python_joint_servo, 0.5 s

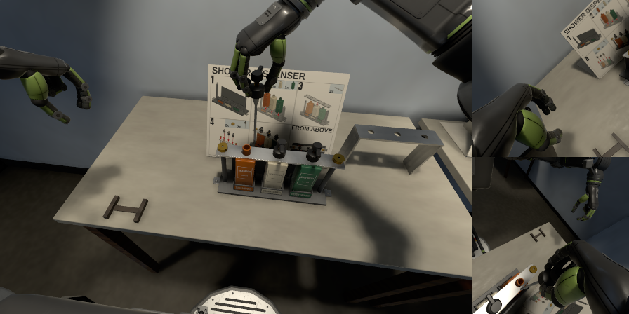R joints 104 16 -80 67 127 -87 -52, 472 14 342, 0 -1 -100, -34 94 -1, 23, tips 15 27 124, 21 66 126, 3 66 126, -13 58 122, -28 61 109. L joints 136 89 -107 118 92 -80 21, 398 380 309, 0 -1 -100, -99 17 0, 33, tips 15 -23 125, 23 -71 125, 7 -71 125, -10 -40 66, -21 -39 59. Torso joints 425. Base. Head 7 50. Camera 99 12 569, 64 8 -77, 12 -99 0
right.servo_j([1.821, 0.286, -1.388, 1.174, 2.225, -1.518, -0.911])
right.gripper.move(0.023)
right.move_thumb(0.015, 0.027, 0.124)
right.move_index(0.021, 0.066, 0.126)
right.move_middle(0.003, 0.066, 0.126)
right.move_ring(-0.013, 0.058, 0.122)
right.move_little(-0.028, 0.061, 0.109)
left.servo_j([2.377, 1.551, -1.873, 2.057, 1.603, -1.395, 0.359])
left.gripper.move(0.033)
left.move_thumb(0.015, -0.023, 0.125)
left.move_index(0.023, -0.071, 0.125)
left.move_middle(0.007, -0.071, 0.125)
left.move_ring(-0.010, -0.040, 0.066)
left.move_little(-0.021, -0.039, 0.059)
torso.move(0.425)
base.move(0.000, 0.000, 0.000)
head.move(0.122, 0.873)

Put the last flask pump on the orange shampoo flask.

right.servo_j([1.816, 0.222, -1.388, 1.134, 2.265, -1.580, -1.031])
right.gripper.move(0.008)
right.move_thumb(0.015, 0.047, 0.118)
right.move_index(0.020, 0.052, 0.122)
right.move_middle(0.004, 0.057, 0.123)
left.servo_j([2.376, 1.551, -1.874, 2.059, 1.602, -1.394, 0.361])
